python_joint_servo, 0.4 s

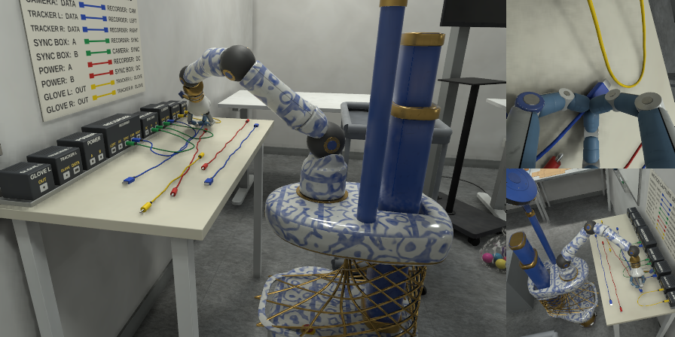R joints -20 47 -64 87 14 48 114, 542 -319 813, 2 -59 -81, -86 -42 29, 2, tips 0 -10 132, 6 3 130, -9 6 132. Torso joints 300. Base. Camera 74 1070 1156, 18 -92 -35, -98 -19 1
arm.servo_j([-0.342, 0.815, -1.122, 1.512, 0.238, 0.844, 1.987])
arm.gripper.move(0.002)
arm.move_thumb(0.000, -0.010, 0.132)
arm.move_index(0.006, 0.003, 0.130)
arm.move_middle(-0.009, 0.006, 0.132)
torso.move(0.300)
base.move(0.000, 0.000, 0.000)

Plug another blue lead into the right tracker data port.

arm.servo_j([-0.344, 0.786, -1.143, 1.468, 0.220, 0.905, 1.977])
arm.gripper.move(0.000)
arm.move_thumb(0.000, -0.005, 0.129)
arm.move_index(0.003, 0.001, 0.129)
arm.move_middle(-0.003, 0.002, 0.129)
